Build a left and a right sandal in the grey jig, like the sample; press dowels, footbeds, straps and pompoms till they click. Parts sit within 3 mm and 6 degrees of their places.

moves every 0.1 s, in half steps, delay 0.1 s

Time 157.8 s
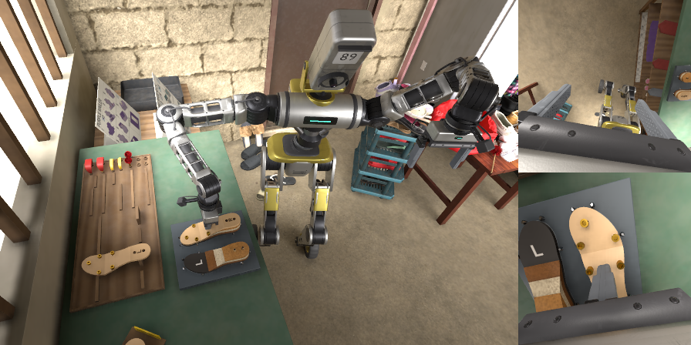C546 R470740408494600498468500595000e435668468 L626642400500600500400500495110e657607461

R500498500
R500492500500500500500
hold
R502496501
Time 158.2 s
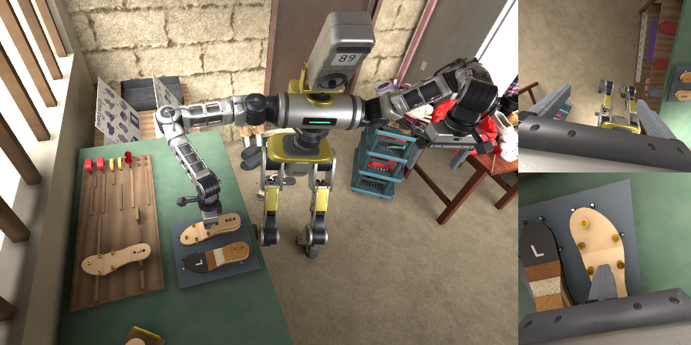C546 R470739408494600498468500595000e435668468 L625642400500600500400500495110e657607461

hold
R500498500500500500540
R498486499500500500540
R489474494499500502540
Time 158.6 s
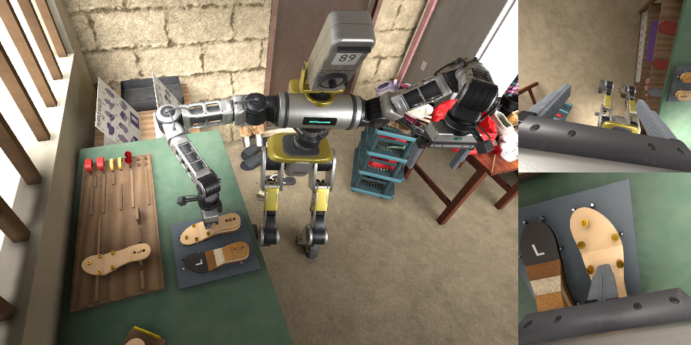C546 R471738408494600498468500595013e435668468 L625642400500600500400500495110e657607461

R465470480499500502527
R439472466501502503500
R420478459
R411488454498500504500
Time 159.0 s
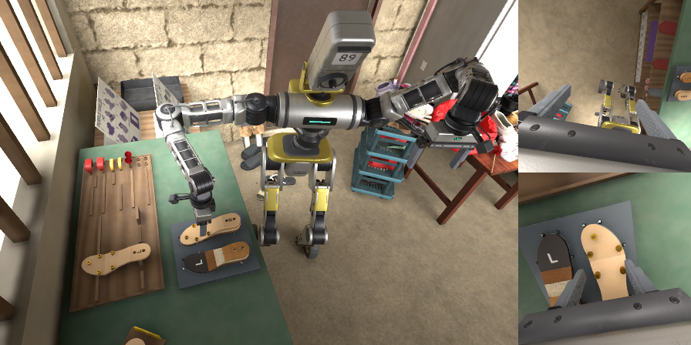C546 R463732404492600498469500595067e435667469 L625642400500600500400500495110e657607461

R408494452
R408498452498500504500
R407500454499502506500
R405500453e509500464
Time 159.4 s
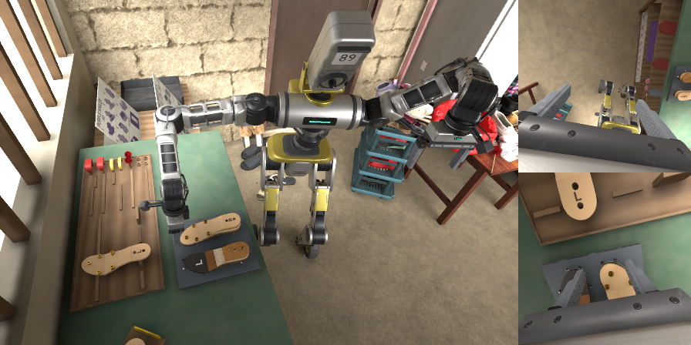C546 R443730394491600497469500595067e436667466 L625642400500600500400500495110e657607461

R408504455497500505500
R414508458
R436518471498500504500
R462524482
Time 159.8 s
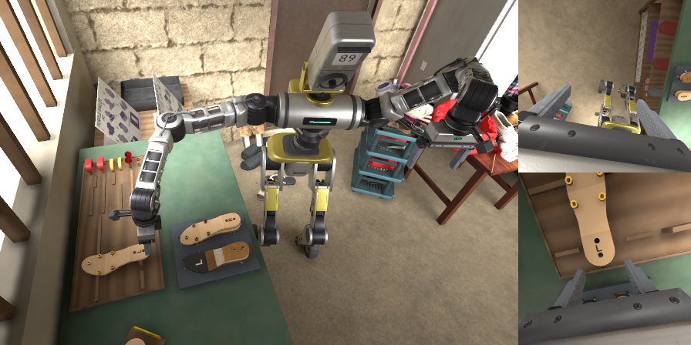C546 R423731384488599497470500595067e439668457 L625642400500600500400500495110e657607461

R484516492
hold
R500502500
hold
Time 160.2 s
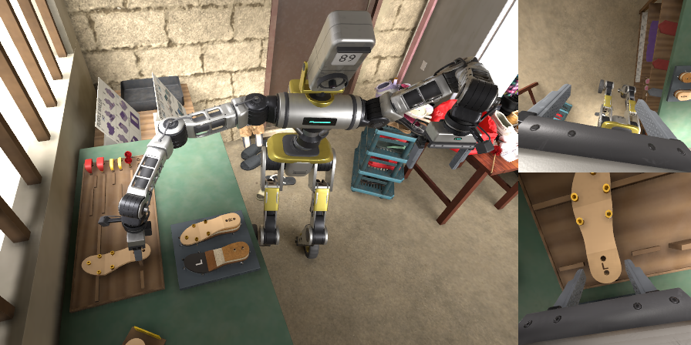C546 R418734381487599496470500595067e440670453 L625642400500600500400500495110e657607461

hold
hold
R500510500
R498522499
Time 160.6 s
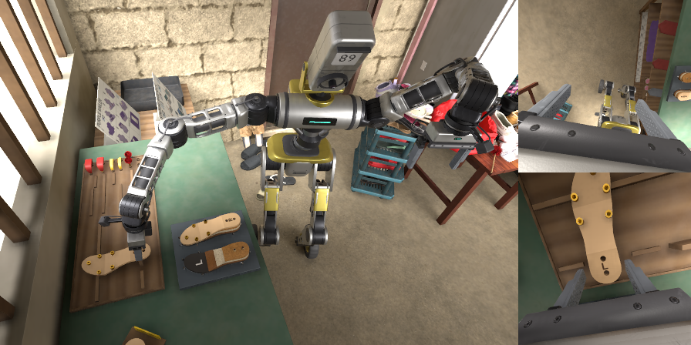C546 R418735381487599496470500595067e440670453 L625642400500600500400500495110e657607461

R498524499
R500518500
R502510501
hold
